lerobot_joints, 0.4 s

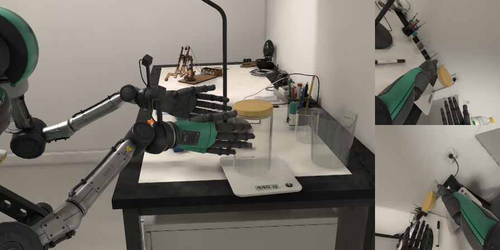R joints 44 15 -56 101 -11 -35 147, 573 148 190, 32 95 0, 92 -31 -24, 28, tips 56 104 74, 26 140 101, 5 153 102, -17 145 98, -40 123 85. L joints 3 18 10 122 47 -37 77, 564 223 195, 59 -81 0, -78 -58 23, 28, tips 55 -104 74, 27 -143 97, 4 -151 105, -18 -145 97, -40 -123 86. Torso joints 192. Camera 511 -743 503, 0 94 -35, 100 -2 -4
{"right_j1.pos": 44.1, "right_j2.pos": 15.1, "right_j3.pos": -55.9, "right_j4.pos": 100.9, "right_j5.pos": -10.6, "right_j6.pos": -34.8, "right_j7.pos": 146.7, "right_grip.pos": 29, "right_thumb_x.pos": 55.7, "right_thumb_y.pos": 103.8, "right_thumb_z.pos": 74.3, "right_index_x.pos": 26.2, "right_index_y.pos": 140.1, "right_index_z.pos": 101.2, "right_middle_x.pos": 4.8, "right_middle_y.pos": 153.3, "right_middle_z.pos": 102.1, "right_ring_x.pos": -17.5, "right_ring_y.pos": 144.8, "right_ring_z.pos": 97.7, "right_little_x.pos": -40.1, "right_little_y.pos": 123.2, "right_little_z.pos": 84.7, "left_j1.pos": 3.3, "left_j2.pos": 18.3, "left_j3.pos": 9.8, "left_j4.pos": 122.3, "left_j5.pos": 47.5, "left_j6.pos": -37.2, "left_j7.pos": 77.1, "left_grip.pos": 30, "left_thumb_x.pos": 55.1, "left_thumb_y.pos": -103.8, "left_thumb_z.pos": 74.4, "left_index_x.pos": 26.5, "left_index_y.pos": -143.4, "left_index_z.pos": 96.7, "left_middle_x.pos": 4.4, "left_middle_y.pos": -151.0, "left_middle_z.pos": 105.2, "left_ring_x.pos": -17.9, "left_ring_y.pos": -145.2, "left_ring_z.pos": 97.4, "left_little_x.pos": -39.6, "left_little_y.pos": -122.6, "left_little_z.pos": 85.5, "t1.pos": 191.6}

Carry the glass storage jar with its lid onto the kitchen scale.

{"done": true}
